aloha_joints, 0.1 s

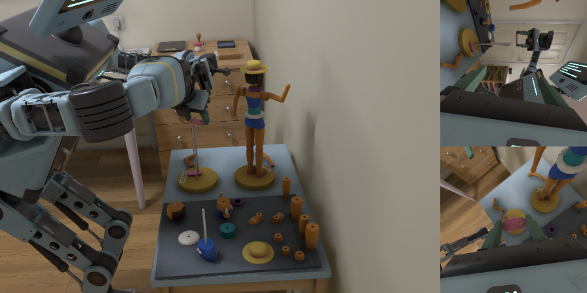R joints 138 37 -102 119 96 -49 14, 464 -24 251, 17 53 -83, 93 -36 -4, 49. L joints 53 61 -21 97 149 -81 -5, 442 271 242, -12 -99 -6, -22 -4 97, 110. Torso joints 351. Base. Camera 595 -1066 741, -6 87 -49, 100 4 -5
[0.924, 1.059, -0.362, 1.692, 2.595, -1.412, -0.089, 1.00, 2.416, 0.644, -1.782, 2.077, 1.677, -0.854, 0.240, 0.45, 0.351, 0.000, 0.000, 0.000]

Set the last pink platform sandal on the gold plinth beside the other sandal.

[0.925, 1.060, -0.362, 1.693, 2.596, -1.412, -0.088, 1.00, 2.340, 0.671, -1.743, 2.110, 1.741, -0.789, -0.028, 0.40, 0.351, 0.000, 0.000, 0.000]
